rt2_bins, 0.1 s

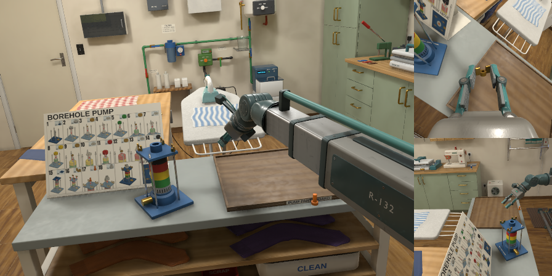R 832 234 189, 74 26 -62, 54 -78 31, 30. Camera -205 356 581, 94 -5 -35, -9 -99 -8

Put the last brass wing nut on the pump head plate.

0 118 143 133 137 120 125 196
